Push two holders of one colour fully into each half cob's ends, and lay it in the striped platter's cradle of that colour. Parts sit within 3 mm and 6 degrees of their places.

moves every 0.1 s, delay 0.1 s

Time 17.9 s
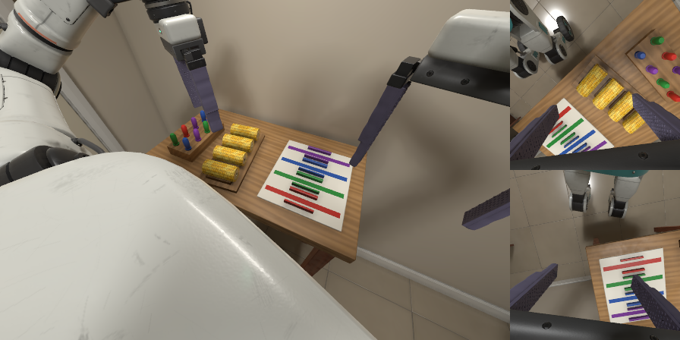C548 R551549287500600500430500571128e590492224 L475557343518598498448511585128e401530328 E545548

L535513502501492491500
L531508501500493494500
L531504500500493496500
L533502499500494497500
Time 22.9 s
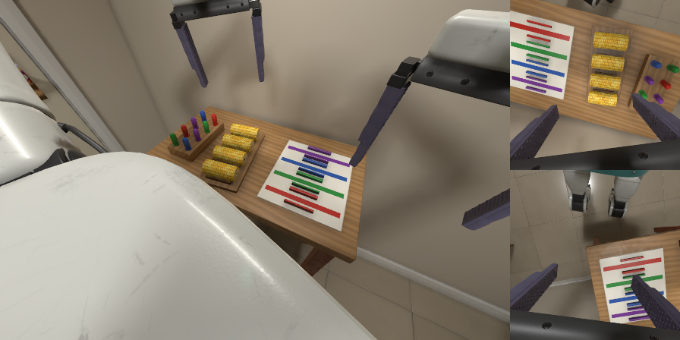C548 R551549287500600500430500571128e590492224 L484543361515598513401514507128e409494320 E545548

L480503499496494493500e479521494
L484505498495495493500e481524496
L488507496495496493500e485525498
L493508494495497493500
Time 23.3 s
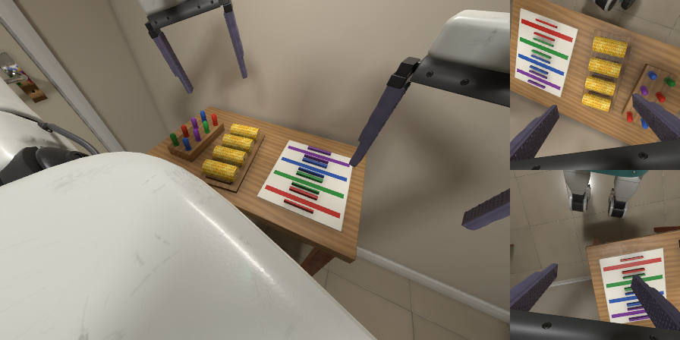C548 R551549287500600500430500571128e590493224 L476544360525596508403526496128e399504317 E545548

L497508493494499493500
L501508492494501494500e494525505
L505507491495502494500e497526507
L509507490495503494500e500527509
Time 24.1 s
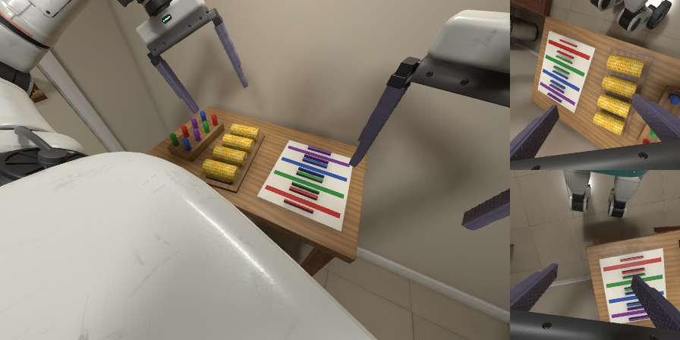C548 R551549287500600500430500571128e590492224 L479550353543590492410543495128e396526322 E545548

L519498487499508498500e515513516
L519498487500508499500e516509516
L519497487501509500500e517506515
Re500498500 L518496487501509500500e517501514
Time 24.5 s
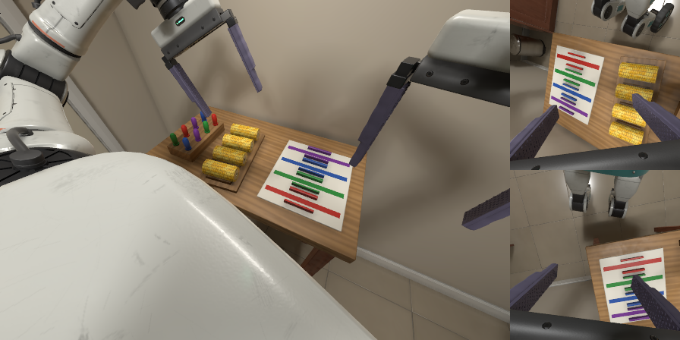C548 R551549287500600500430500571128e590492224 L488550346544588485411546506128e404533331 E545548

Re499499500 L518498487502510501500e517497513
L517499488503510503500e519496513
L516501489504510504500e520493512
L514504491504510505500e518490510
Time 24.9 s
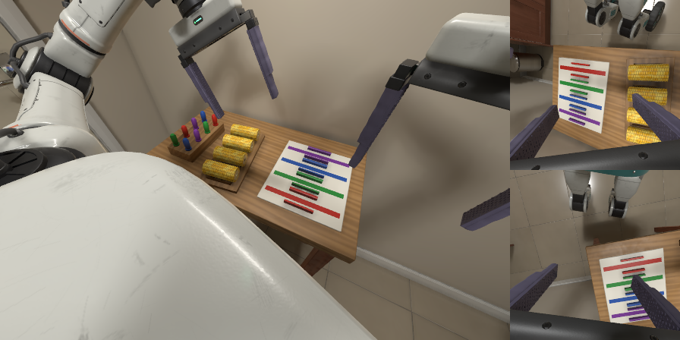C548 R551549287500600500430500571128e590492224 L495549341540590482412543519128e410532335 E545548

L512505493504510505500e516488508
L510506495505510506500e516486507
L508507497505509506500e514484505
L506506499505508506500e513485504
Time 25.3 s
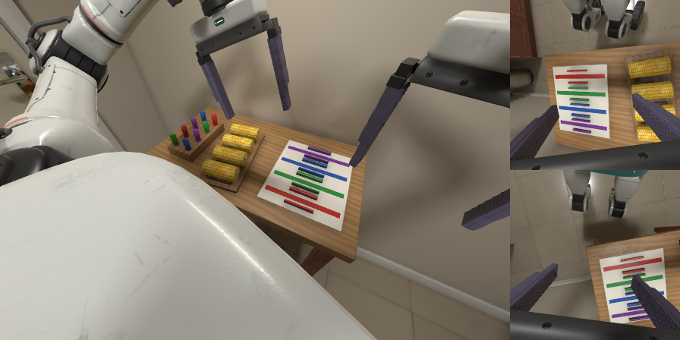C548 R551549287500600500430500571128e590492224 L501551338529594483413534535128e418527339 E545548

L504506500505507506500e512486503
L503506500505506507500e511485502
L501505501505506506500e508484500
L500504503505505506500e508486500
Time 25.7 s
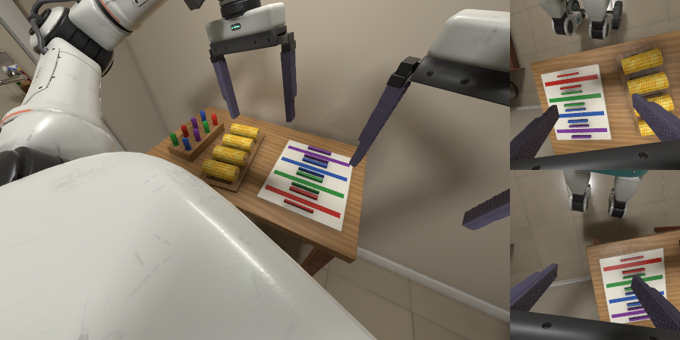C548 R551549287500600500430500571128e590492224 L503553338518598487415522547128e423520341 E545548

L499503503505504506500e507488500
L498502503504503505500e507488499
L498502504504503505500e504487498
L497501504504502504500e504487497
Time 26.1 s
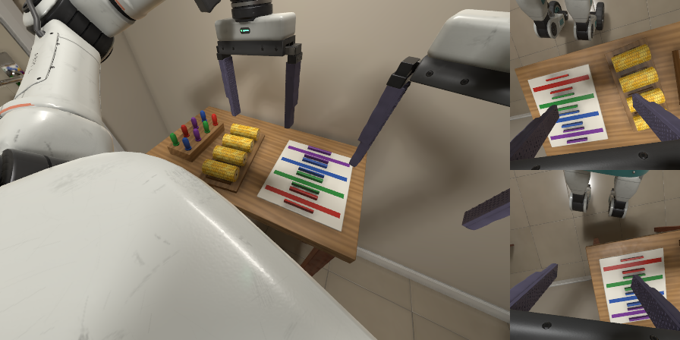C548 R551549287500600500430500571128e590492224 L502555339508599493417511554128e426514340 E545548

L497501504503502504500e503491498
L497501503502502503500e503493498
L498500503502501503500
L498500502502501502500
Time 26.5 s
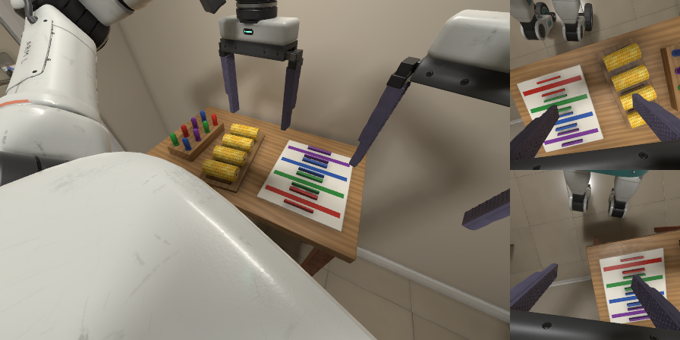C548 R551549287500600500430500571128e590492224 L501555341502600498418503557128e427509339 E545548

L499500502e499495498
L499500501501500501500e500495498
hold
L500500500
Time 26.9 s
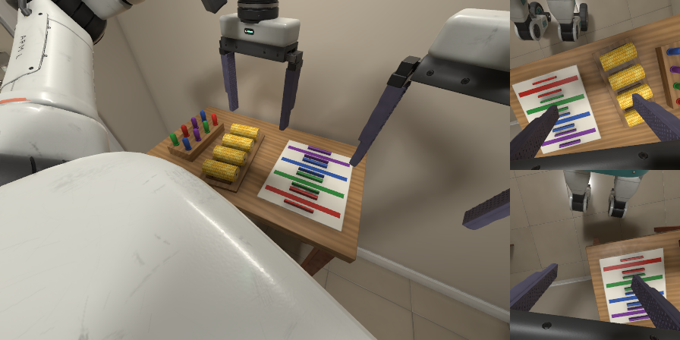C548 R551549287500600500430500571128e590492224 L501555342500600500418500558128e428507339 E545548

hold
hold
B500500501
B500500505
B500500510
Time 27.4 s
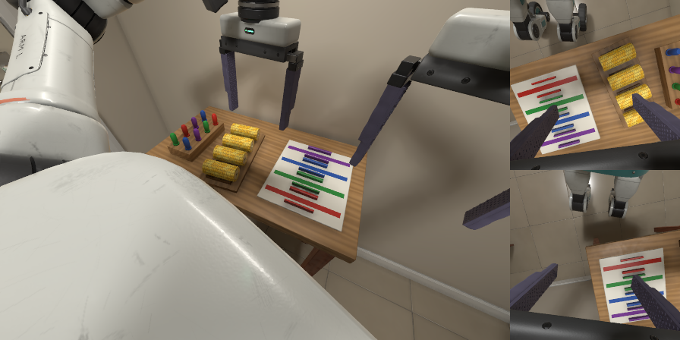C548 R551549287500600500430500571128e590492224 L500555342500600500418500558128e428507339 E545548

B500500517
B500500523
L499500500 B500500529
B500500535
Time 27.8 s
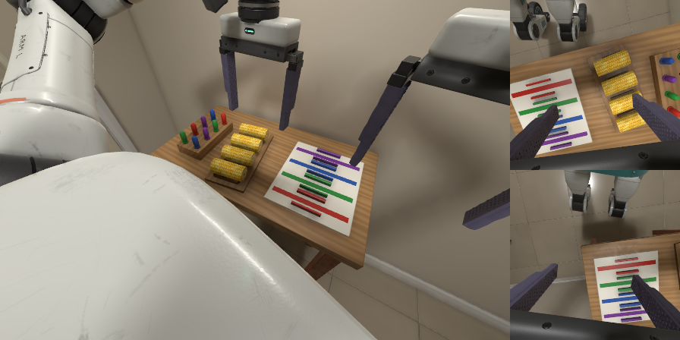C548 R551549287500600500430500571128e590492222 L500555342500600500418500558128e429507339 E545548

B500500541
R499500501 B500500547
B500500552
B500500556
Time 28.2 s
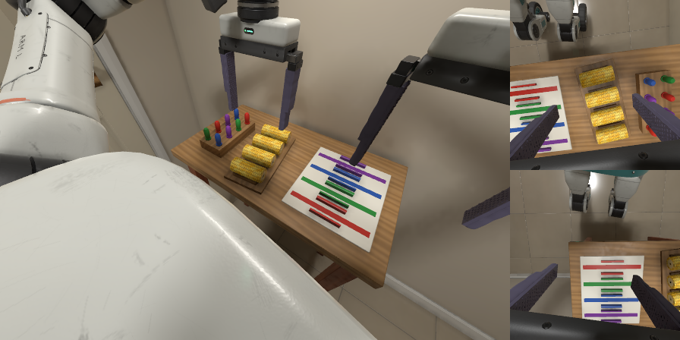C548 R551549287500600500430500571128e590492222 L500555342500600500418500558128e430507340 E545548

L499500500 B500500560
B500500565
B500500569
B500500572
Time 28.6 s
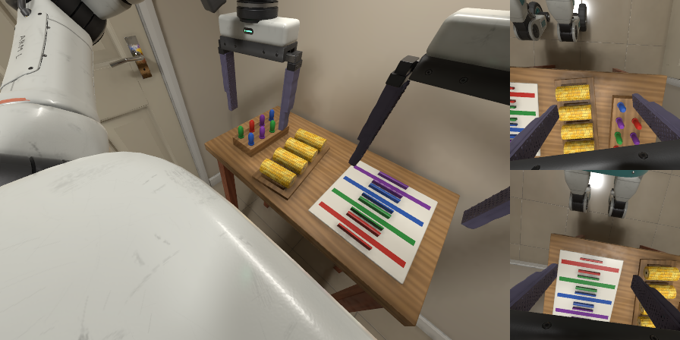C548 R551549287500600500430500571128e590492221 L500555342500600500418500558128e431508340 E545548

B500500575
B500500578
B500500580
B500500582
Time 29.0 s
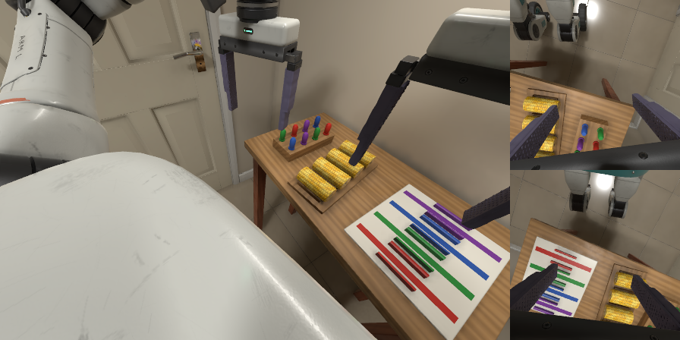C548 R551549287500600500430500571128e590492221 L500555342500600500418500558128e431508341 E545548

B500500584
B500500584
B500500584
B500500584
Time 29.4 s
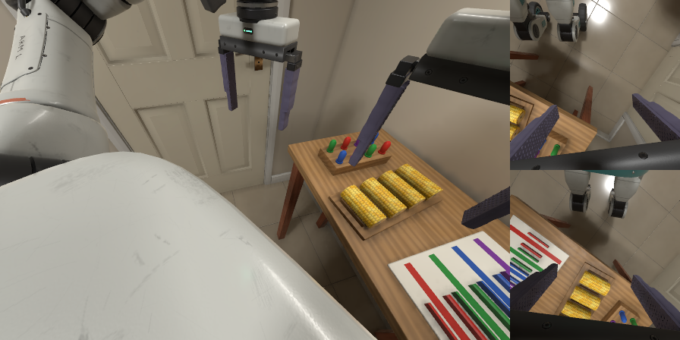C548 R551549287500600500430500571128e590492221 L500555342500600500418500558128e432508341 E545548

B500500584
B500500583
B500500581
B500500579
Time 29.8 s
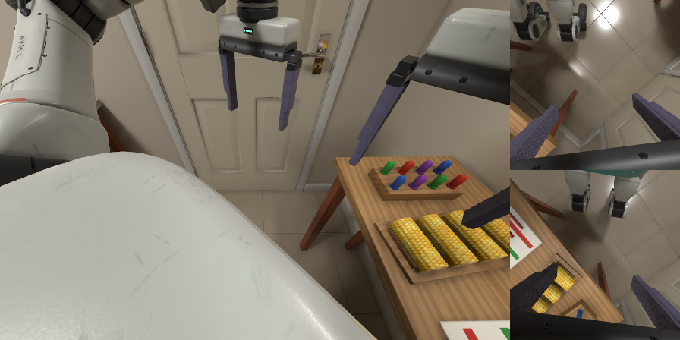C548 R551549287500600500430500571128e590492221 L500555342500600500418500558128e431508341 E545548

B500500577
B500500574
B500500570
L500500500 B500500566
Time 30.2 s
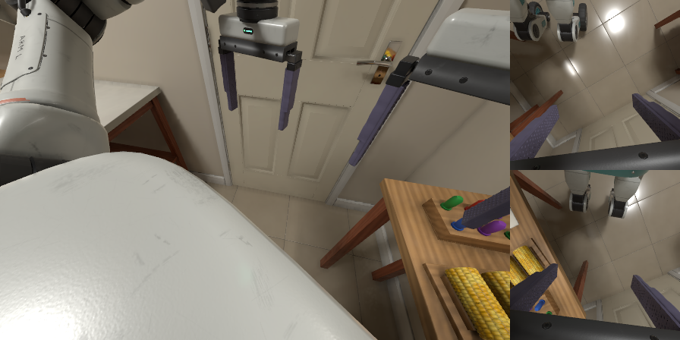C548 R551549287500600500430500571128e590492221 L500555342500600500418500558128e431508340 E545548

B500500563
B500500559
B500500554
B500500548
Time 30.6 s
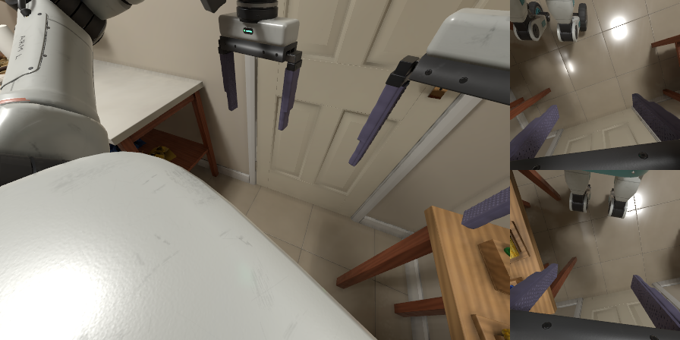C548 R551549287500600500430500571128e590492224 L500555342500600500418500558128e428508339 E545548

B500500543
L501500500 B500500538
B500500532
B500500526
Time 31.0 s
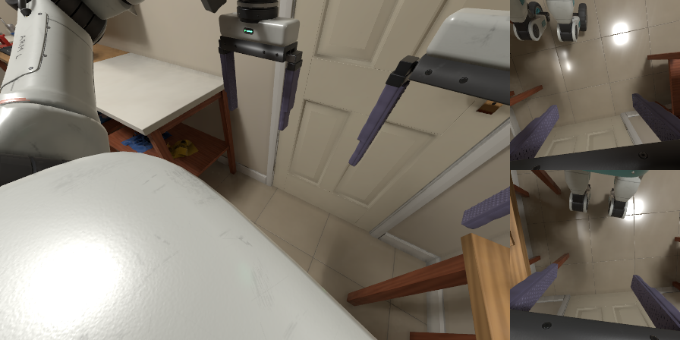C548 R551549287500600500430500571128e590492223 L500555342500600500418500558128e429508340 E545548

R501500499 B500500520
B500500514
L501500500 B500500507
B502500502
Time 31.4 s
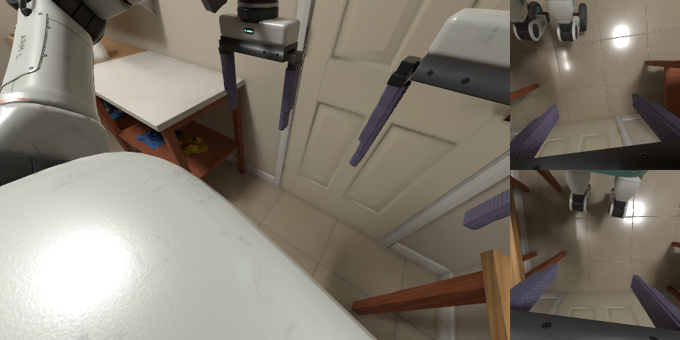C548 R551549287500600500430500571128e590492223 L500555342500600500418500558128e428508339 E545548

B509500500
B520500500
B532500500
B543500500
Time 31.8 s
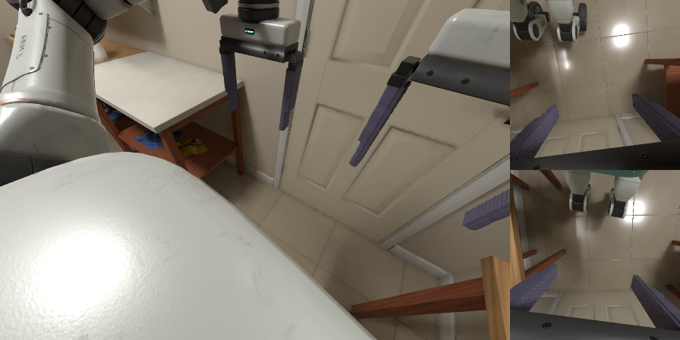C548 R551549287500600500430500571128e589492223 L501555342500600500418500558128e427508338 E545548

B551500500
B557500500
B562500500
B565500500
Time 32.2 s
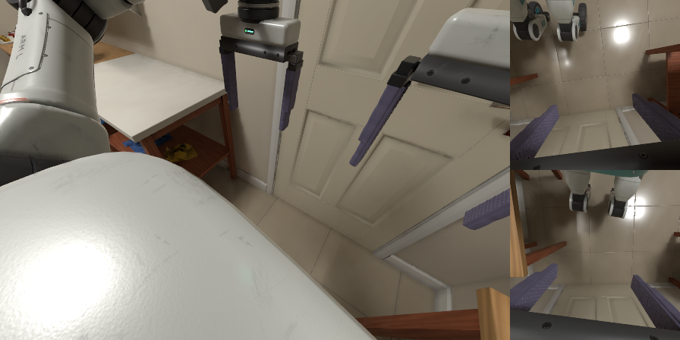C548 R551549287500600500430500571128e588492221 L501555342500600500418500558128e426507337 E545548

B565500500
B563500501
B560500501
B555500500
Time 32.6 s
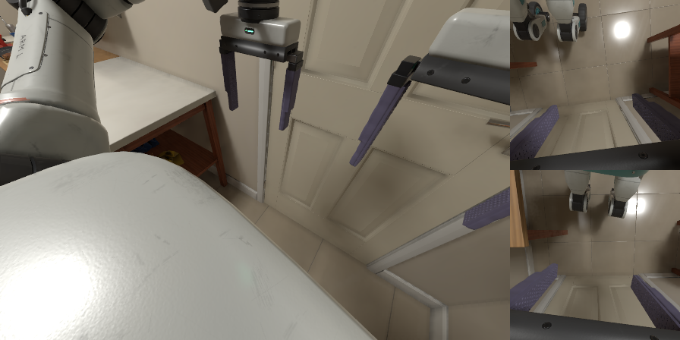C548 R551549287500600500430500571128e588492221 L500555342500600500418500558128e426507337 E545548

B548500500
B539500500
B529500500
B518500500
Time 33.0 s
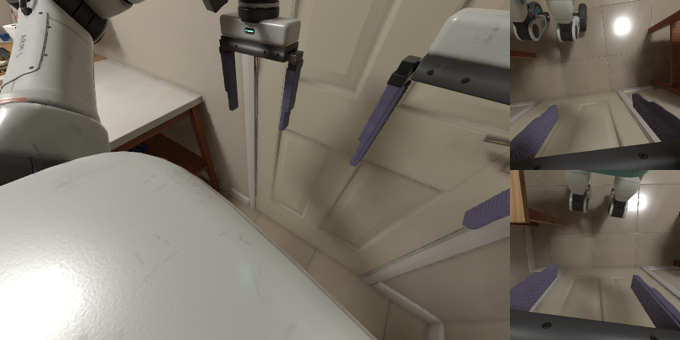C548 R551549287500600500430500571128e589492222 L500555342499600500418500558128e427507337 E545548

hold
B500500496
B499500490
B500500483
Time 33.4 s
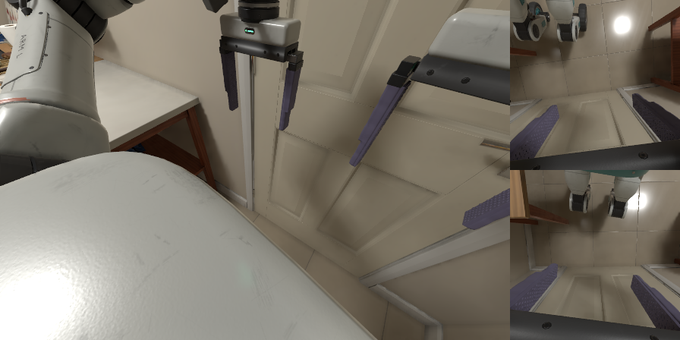C548 R551549287500600500430500571128e590492224 L501555342500600500418500558128e428507339 E545548

B501500476
L501500500 B501500469
B500500463
R501500499 B500500457
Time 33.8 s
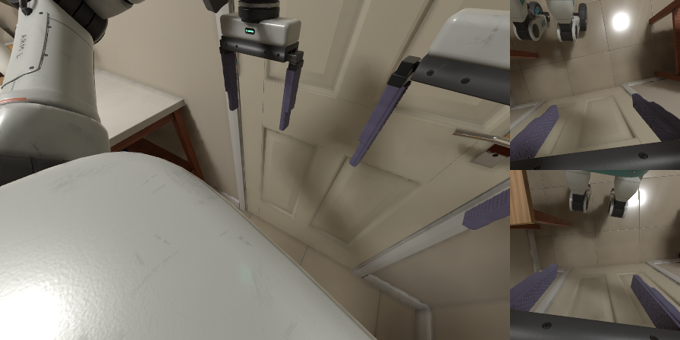C548 R551549287500600500430500571128e590492225 L501555342500600500418500558128e427507338 E545548

B500500451
B500500445
B500500440
L501500499 B500500435
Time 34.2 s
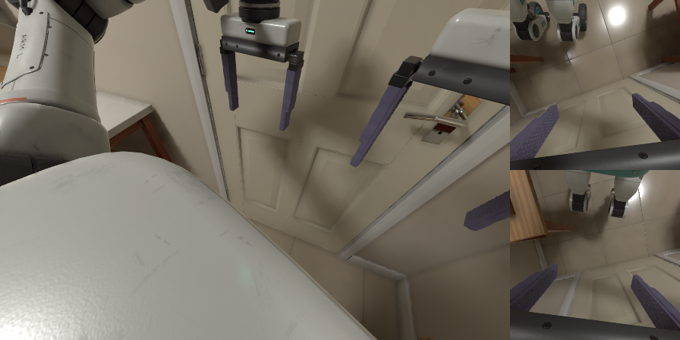C548 R551549287500600500430500571128e590492226 L501555342500600500418500558128e426507337 E545548

B500500431
B500500427
B500500424
B500500422
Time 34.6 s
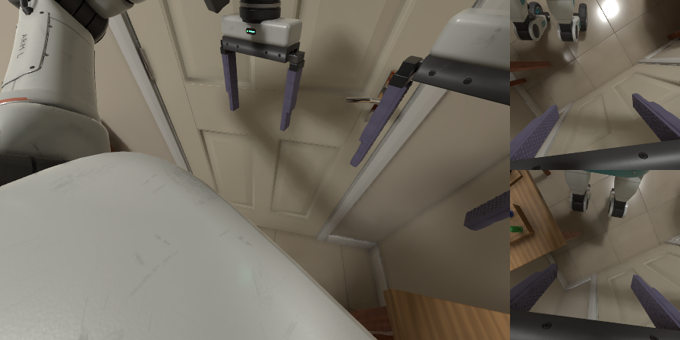C548 R551549287500600500430500571128e590492226 L501555341499600500418500558128e425507337 E545548

B500500420
B500500418
B500500417
B500500416
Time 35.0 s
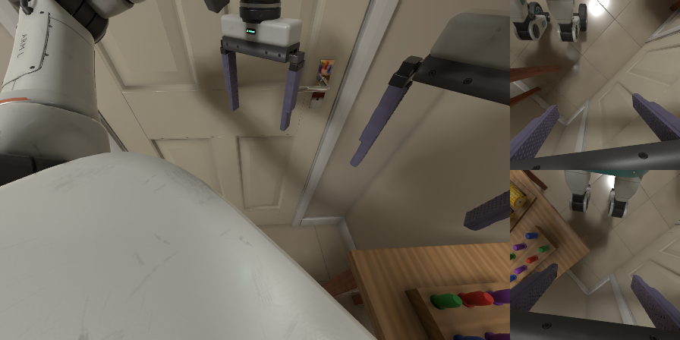C548 R551549287500600500430500571128e590492223 L501555341499600500418500558128e429507339 E545548

B500500416
B500500417
B500500419
B500500422
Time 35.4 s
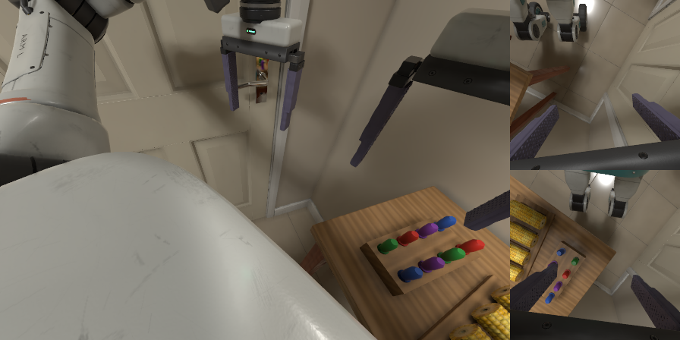C548 R551549287500600500430500571128e590492227 L501555341499600500418500558128e425507337 E545548

B500500424
B500500427
B500500430
B500500435
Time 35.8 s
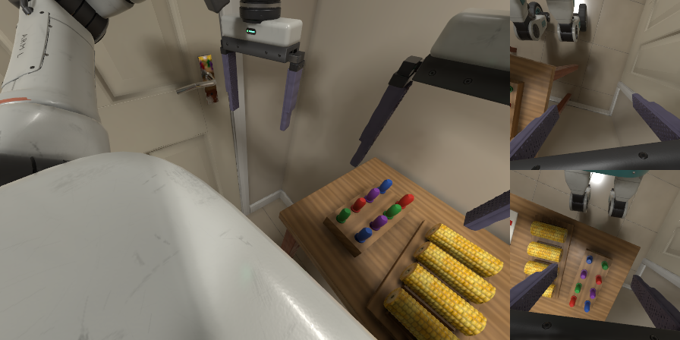C548 R551549287500600500430500571128e590492226 L501555341499600500418499558128e425507337 E545548

B500500439
B500500444
B500500450
B500500456
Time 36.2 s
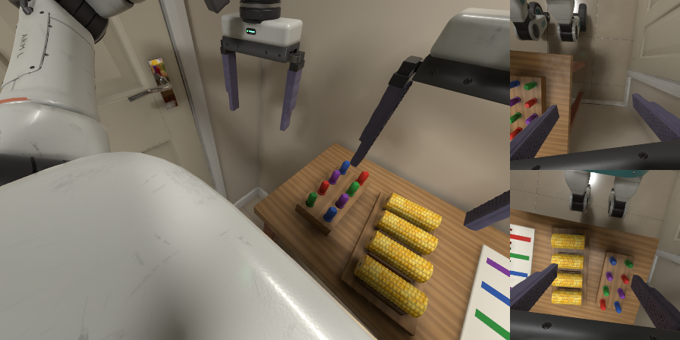C548 R551549287500600500430500571128e590492225 L501555341499600500418499558128e426507338 E545548

L499500500 B500500462
B500500468
B500500475
B500500482
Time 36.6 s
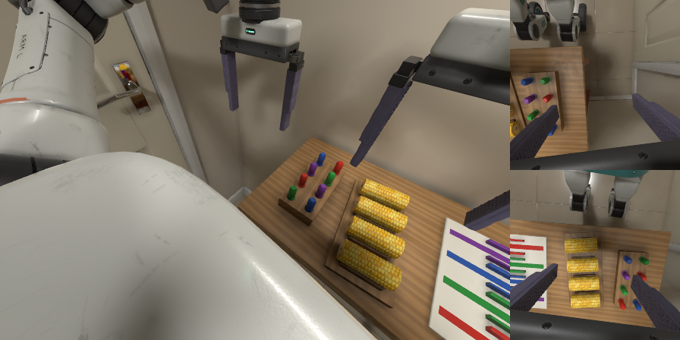C548 R551549287500600500430500571128e590492224 L501555341499600500418500558128e427507338 E545548

R499500501 L499500501 B500500489
hold
hold
hold
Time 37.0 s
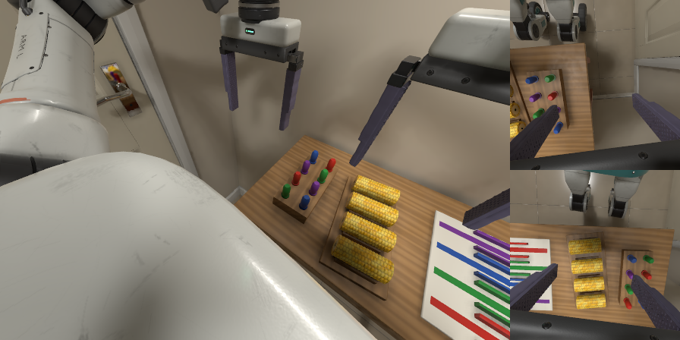C548 R551549287500600500430500571128e590492224 L501555342500600500418500558128e428507339 E545548

hold
E498500
E484500
E457500
E423500
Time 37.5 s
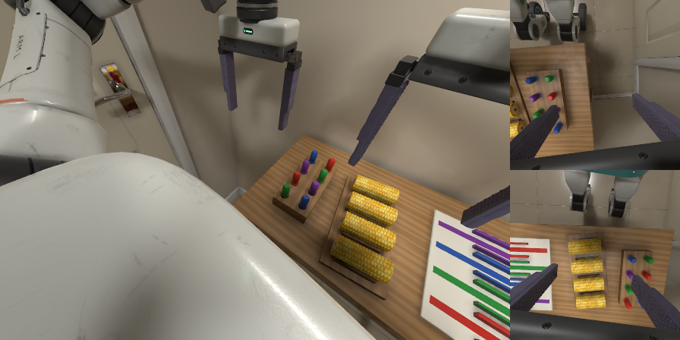C548 R550549288500600500429500570128e590492225 L499555342500600500417500556128e427507338 E544548

E392500
E370501
E360501
E363501
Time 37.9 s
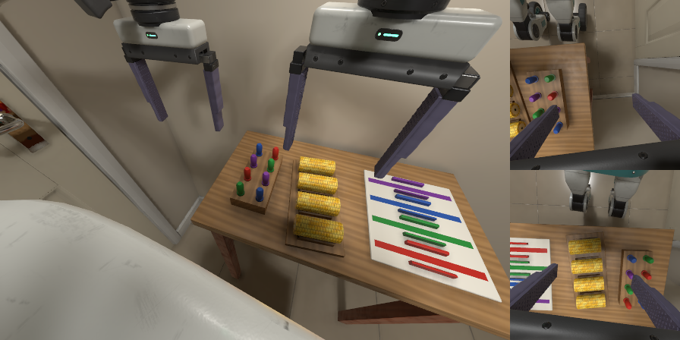C548 R518549305500600500404500529128e583492268 L448555329500600500401500512128e386507292 E517548

E380500
E408500
E443500
hold
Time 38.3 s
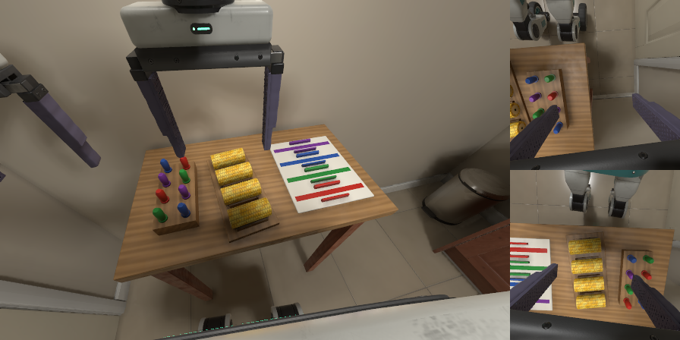C548 R481549305500600500402500480128e555492304 L407555292500600500407500463128e370507230 E488549

hold
hold
hold
hold
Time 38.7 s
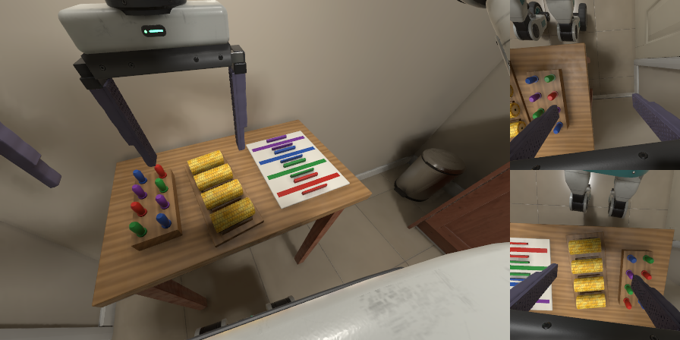C548 R476549304500600500404500473128e550492307 L404555286500600500410500457128e371507222 E484549

hold
R501502500500503500460 L505504506500500500460
R501505499500506500460 L510509512500501500460
R503509500500510500460 L517514521500502500460
R504511499500514500500 L523519528500502500500
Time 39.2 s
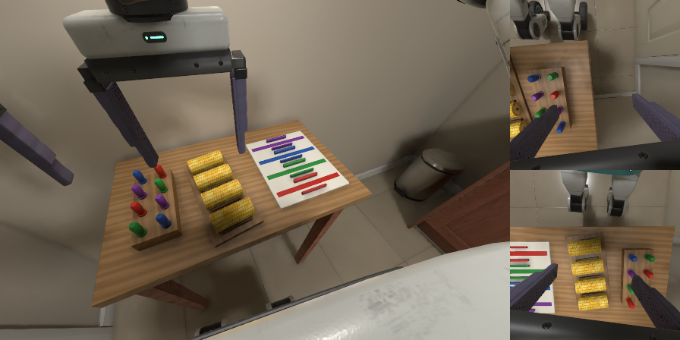C548 R477551304500600500402500482113e551492307 L408559292500600499409499458116e372506227 E484549

R504513499500517500460 L528522533500502500460
R504514499500518500464 L530524535501503500460
R505514499500518500500 L528523534501503499460e518497536
R505514499500518500500 L525521531501502499500e518498532
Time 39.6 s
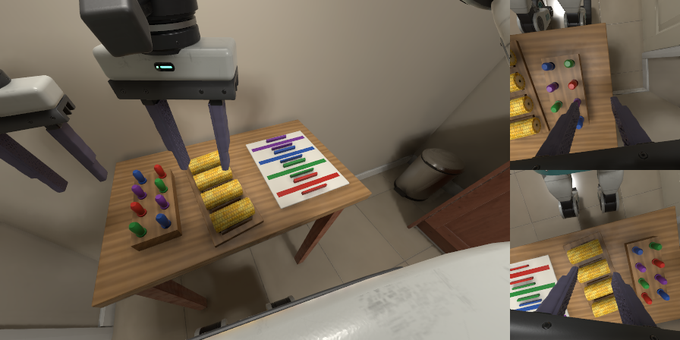C548 R478556303500600500400500505056e553492308 L419568304499600499408499461044e377505240 E484549

R504515499500519500500 L520516524
R505515499500519500500 L513511516501501500500
R505514498500518500500e506497498 L506505508
R504514498500518501500
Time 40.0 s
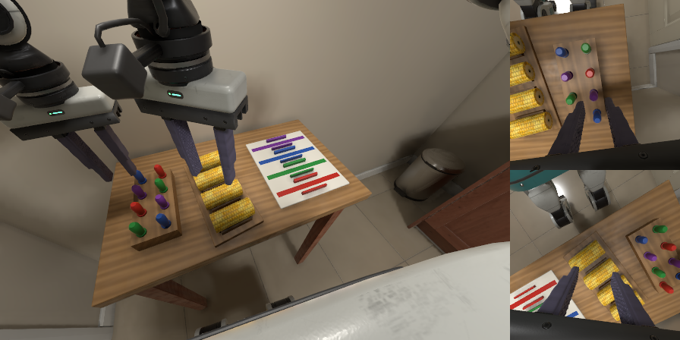C548 R480562303500600500406500533056e555492308 L426574314500600499407499463035e384505251 E484549

R504514498500519500500
R505514499500519500500
R505515499500518500500
R504515499500518500500
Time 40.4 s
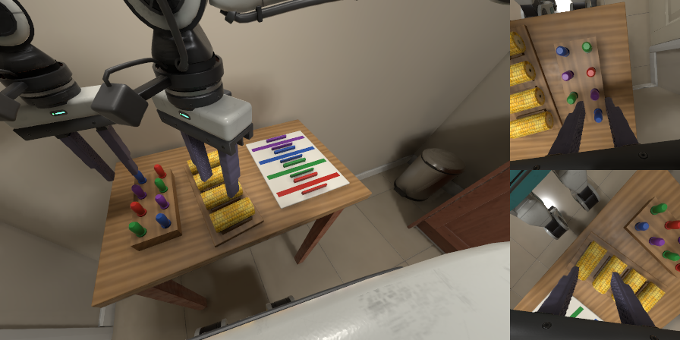C548 R482569302500600500419500559056e557491307 L426574314500600500407500463035e384505252 E484549

R504514499500519500500
R505514499500518500500e502496498
R505513499500517500500
R504512498500515500500
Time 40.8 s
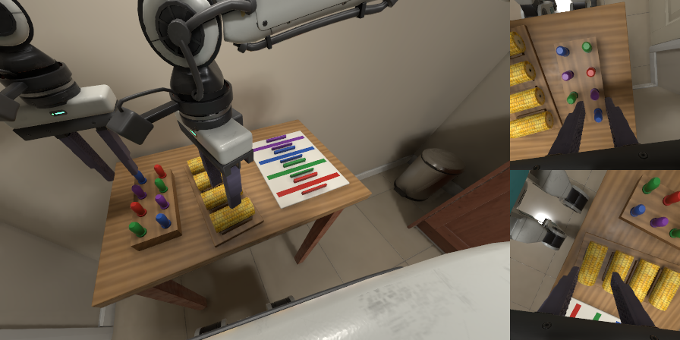C548 R485576301500600500441500581056e557491307 L426574314500600500407500463035e384505252 E484549

R502509499500512500500
R502506500500508500500
R501503500
hold
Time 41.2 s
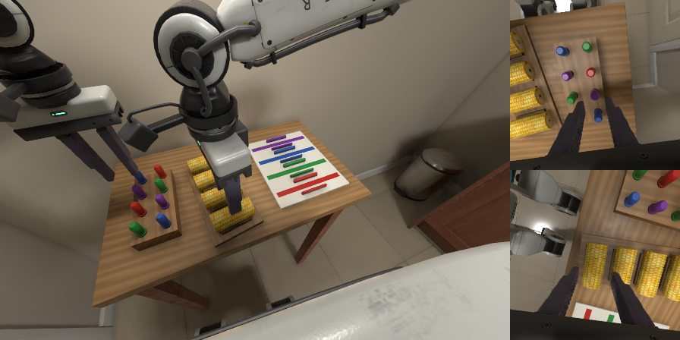C548 R486579301500600500452500587056e557491307 L426574314500600500407500463035e384505252 E484549

hold
R500506500 L500507500
R500514500500500500497 L500515500
R500524500 L500525500
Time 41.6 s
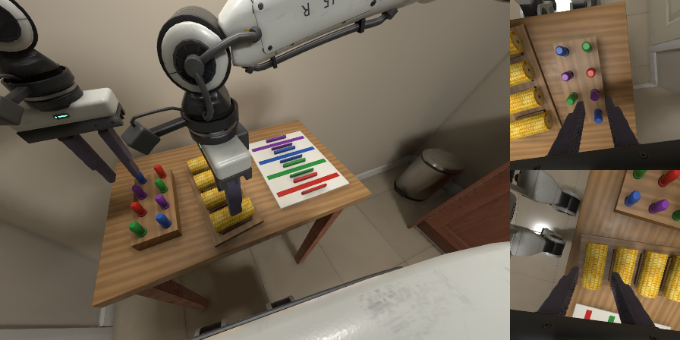C548 R486581301500600500451500587056e557491307 L426576314500600500407500463035e384505252 E484549

R500530499 L501532500
R500530500 L500532500
R500526500e494508504 L500528500e499508503
R501520500500500501497e495505502 L500521500
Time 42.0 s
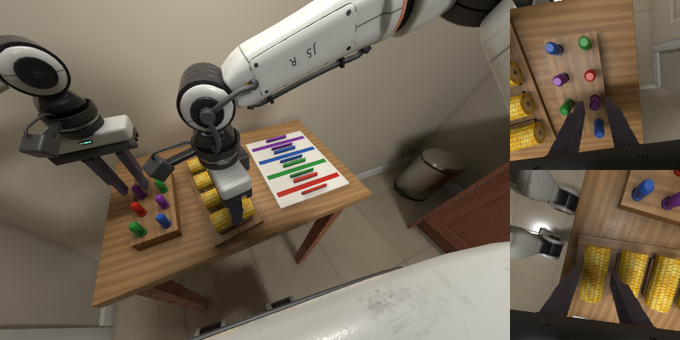C548 R486593301500600500451500587053e554496310 L426589313500600500407500463035e383511253 E484549

R501514500e497504502 L500514500
R500507500500500500497e498503502 L500508500
hold
hold
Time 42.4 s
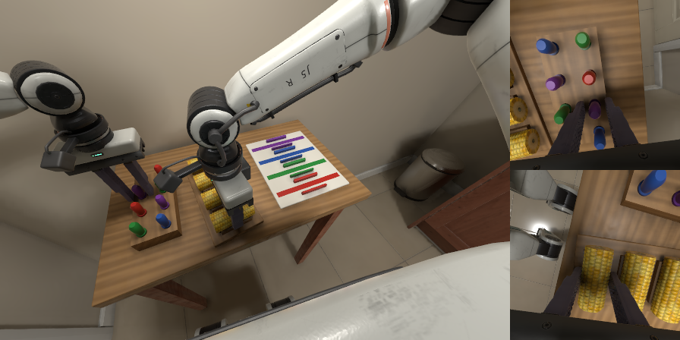C548 R486598301500600500451500587047e553498311 L426595314500600500407500463035e383512254 E484549

R500500500500500500497 L500499500500500500497
hold
R500500500500500500497 L500500500
hold
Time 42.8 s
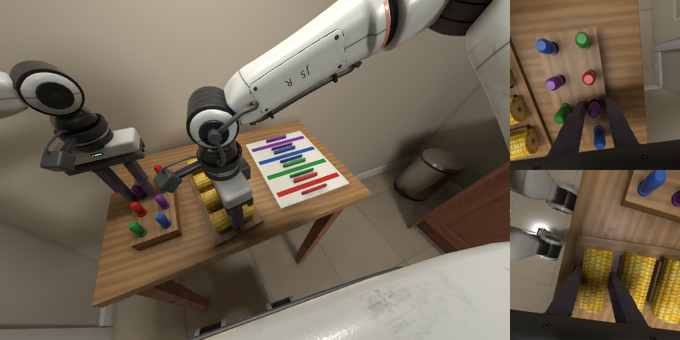C548 R486598301500600500451500587044e552498311 L426594314500600500407500463035e383512254 E484549

R500500500500500500497
L500500500500500500497
R500500500500500500497
L500500500500500500497
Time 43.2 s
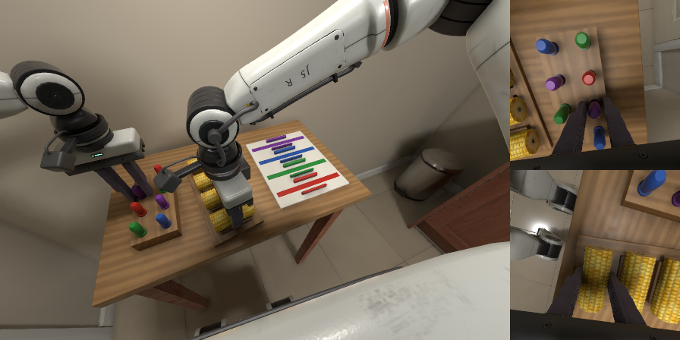C548 R486598301500600500451500587042e552498311 L426595314500600500407500463029e383512254 E484549

hold
R500500500500500500497 L500500500500500500497
hold
L500500500500500500497
